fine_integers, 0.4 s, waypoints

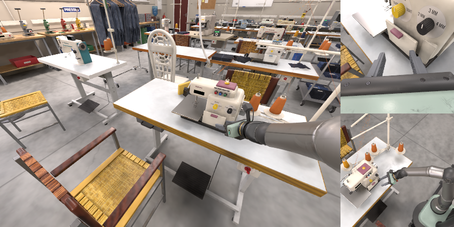R 548 236 866, 52 67 -53, 79 -61 0, 50. Base. Camera 6 196 1304, 67 42 -61, 53 -85 0
54823,23610,86573,-21739,-10715,-12128,5011,0,0,0

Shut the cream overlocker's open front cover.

48892,20511,90600,-21994,-12408,-10243,11000,2,10,4
